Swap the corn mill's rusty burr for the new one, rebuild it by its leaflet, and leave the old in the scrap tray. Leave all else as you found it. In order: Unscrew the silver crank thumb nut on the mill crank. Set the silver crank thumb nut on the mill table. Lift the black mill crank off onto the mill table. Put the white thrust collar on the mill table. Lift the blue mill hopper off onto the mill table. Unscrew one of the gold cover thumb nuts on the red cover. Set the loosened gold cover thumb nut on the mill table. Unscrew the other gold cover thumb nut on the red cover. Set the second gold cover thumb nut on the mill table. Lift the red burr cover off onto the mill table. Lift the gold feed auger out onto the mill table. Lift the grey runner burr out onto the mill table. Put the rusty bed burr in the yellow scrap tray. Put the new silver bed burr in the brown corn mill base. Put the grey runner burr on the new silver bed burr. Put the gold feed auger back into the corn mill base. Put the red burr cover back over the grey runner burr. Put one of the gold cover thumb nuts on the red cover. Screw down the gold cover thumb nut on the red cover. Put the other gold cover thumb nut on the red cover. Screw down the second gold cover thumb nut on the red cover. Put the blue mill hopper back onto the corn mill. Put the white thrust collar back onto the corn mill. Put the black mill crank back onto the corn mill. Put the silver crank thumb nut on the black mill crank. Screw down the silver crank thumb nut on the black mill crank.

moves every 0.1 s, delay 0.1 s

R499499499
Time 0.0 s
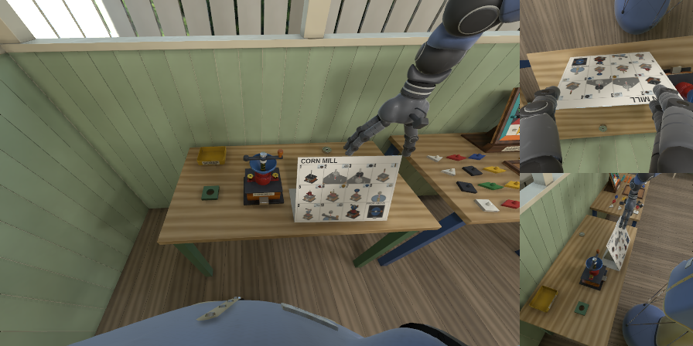C548 R594586357501600500401501510152t500408677i515590678m485590678e646450272

R499496499
R499491499e502494501
R498483499e502486502
R498477499e502481502
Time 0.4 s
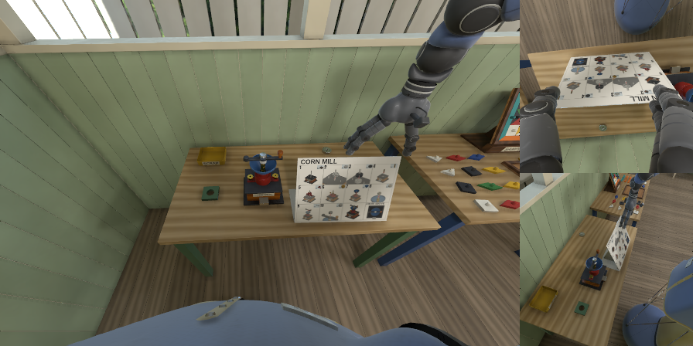C548 R594585357501600500401501510152t500408677i515590678m485590678e646451272

R498473499e501479499
R499472499e501479498
R499475499e501480500
R499478499e502481502
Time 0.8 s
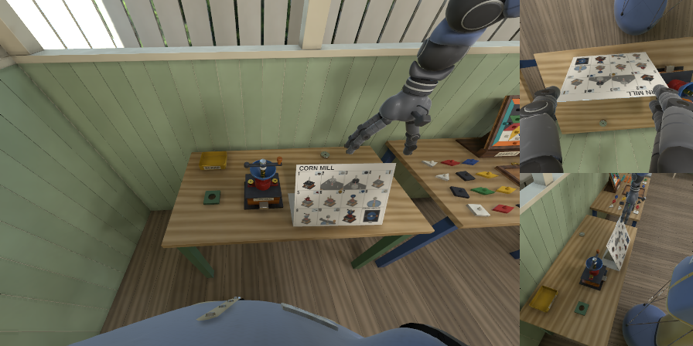C548 R594584357501600500401501510152t500408677i515590678m485590678e646450271

R499478499e502481502
R498478499e502481501
R498478499e502481501
R498478499e502482501
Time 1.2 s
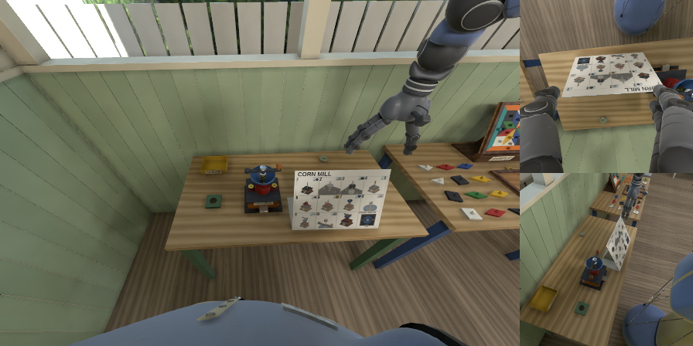C548 R594584357501600500401501510152t500408677i515590678m485590678e645450271

R499479499e502482501
R499483499e503484503
R499490499e503490504
hold
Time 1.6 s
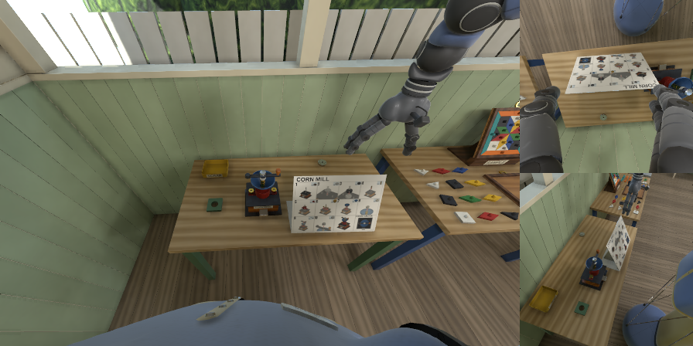C548 R594585357501600500401501510152t500408677i515590678m485590678e645450272

hold
hold
hold
R498498498
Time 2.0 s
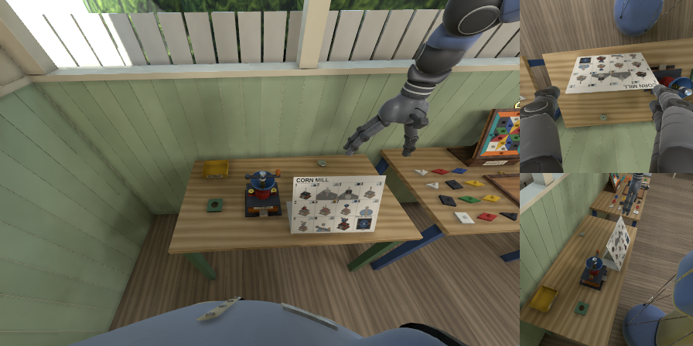C548 R594586357501600499401501510152t500408677i515590678m485590678e645450272

B499503500
B496512500
B492523500
B488534501
